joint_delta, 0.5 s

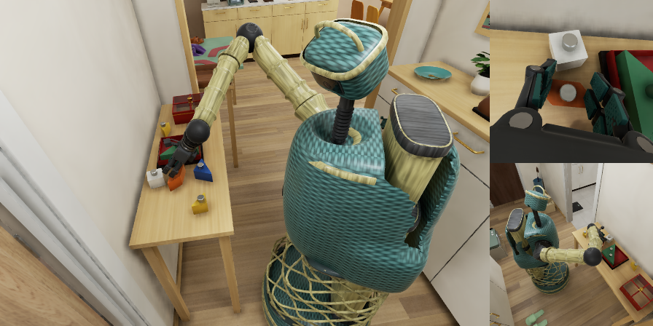R joints 128 29 59 128 69 61 97, 666 5 83, 61 9 -79, 15 -99 0, 56. Torso joints 443. Base. Camera 104 673 775, 26 -72 -65, -95 -30 -5

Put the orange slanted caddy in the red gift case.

R497500498501496499501460 B500500500
